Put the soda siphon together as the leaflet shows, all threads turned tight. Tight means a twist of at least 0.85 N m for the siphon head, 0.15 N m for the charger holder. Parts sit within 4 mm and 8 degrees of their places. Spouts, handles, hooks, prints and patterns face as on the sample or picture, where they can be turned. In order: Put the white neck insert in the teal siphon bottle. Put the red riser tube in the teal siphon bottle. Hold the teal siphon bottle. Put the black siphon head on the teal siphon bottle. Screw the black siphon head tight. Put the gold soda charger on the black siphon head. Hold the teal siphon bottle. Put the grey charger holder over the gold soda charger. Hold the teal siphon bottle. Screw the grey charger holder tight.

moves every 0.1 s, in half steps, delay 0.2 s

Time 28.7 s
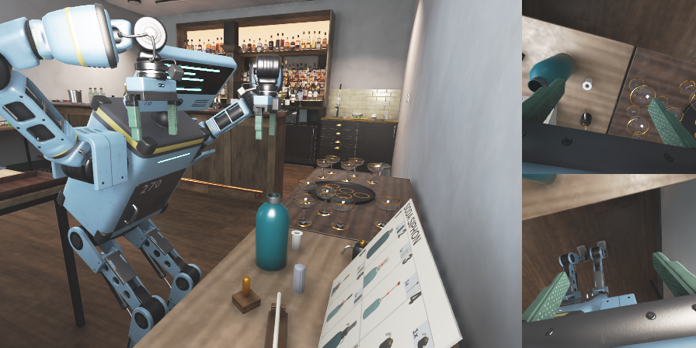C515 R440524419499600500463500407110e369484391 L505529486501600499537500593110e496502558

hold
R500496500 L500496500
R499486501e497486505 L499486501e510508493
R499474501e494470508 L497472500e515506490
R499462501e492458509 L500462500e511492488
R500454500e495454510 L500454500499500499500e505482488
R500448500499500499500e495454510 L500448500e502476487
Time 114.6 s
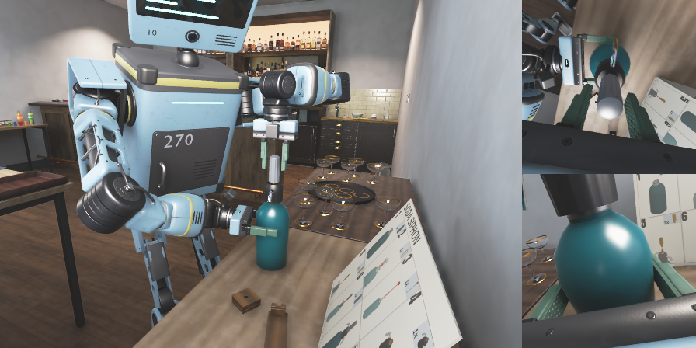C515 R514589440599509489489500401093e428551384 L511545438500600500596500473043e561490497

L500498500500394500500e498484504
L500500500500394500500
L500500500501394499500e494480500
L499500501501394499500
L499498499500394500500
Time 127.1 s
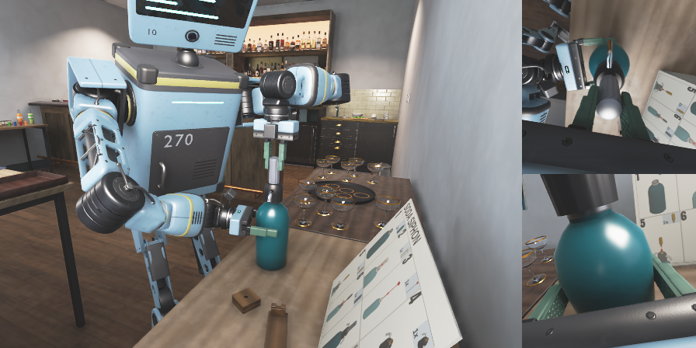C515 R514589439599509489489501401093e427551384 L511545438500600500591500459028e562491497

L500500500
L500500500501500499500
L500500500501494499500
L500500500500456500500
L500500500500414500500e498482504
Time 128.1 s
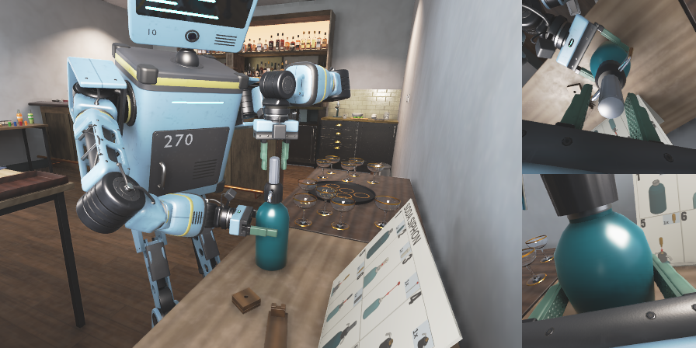C515 R514589440599509489489500401093e428551384 L511545438500600500595500531044e561488497

L500500500500394500500
L500500500501394499500
L500500500501394499500e496482501
L500500500499394499500
L499500501499392499500e496480504
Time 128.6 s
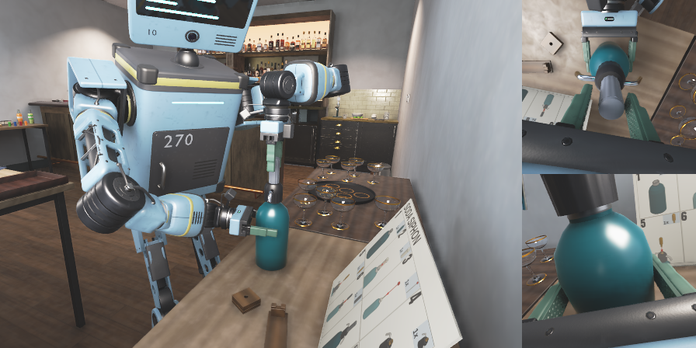C515 R514589440599509489489500401093e428551384 L511545438499600500525500597044e560484497

L500500500501392499500
L500498500501394499500e493476501
L500500500500394500500
L500500500500394500500
L500500500500394500500e491478502
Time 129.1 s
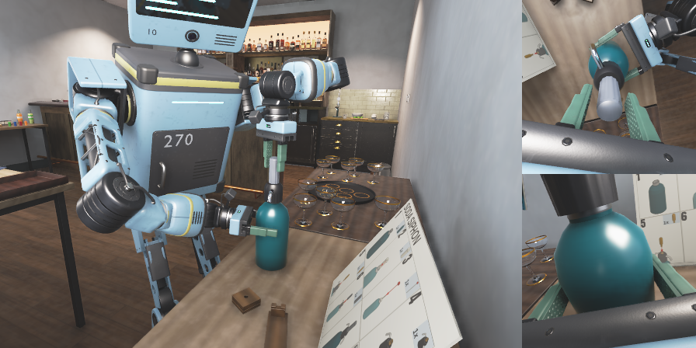C515 R514589440599509489489500401093e428551384 L511545438500600500431500573044e559479498

L500500500501394499500
L500500500501394499500
L499500499500392500500
L500500500501392499500e489472502
L500500500501394499500
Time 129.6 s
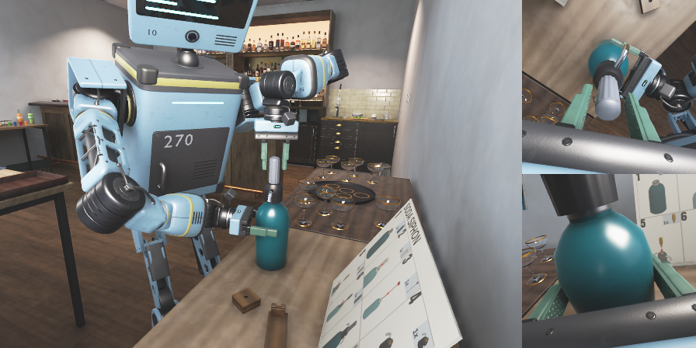C515 R514589440599509489489500401093e428551384 L511545438500600500402500481044e557474498

L500498500500394497500
L500500500501402499500
L500500500500438500500
L500500500
hold
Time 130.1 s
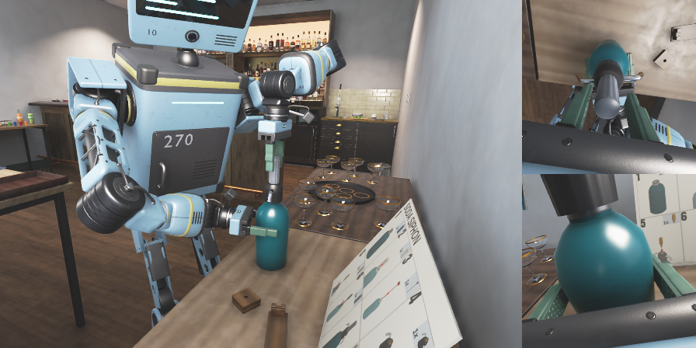C515 R514589440599509489489500401093e428551384 L511545438500600500462500408044e554467498

L500500500500500500494
hold
L500500500500500500494
L500500500500502500494
L500500500500502500494
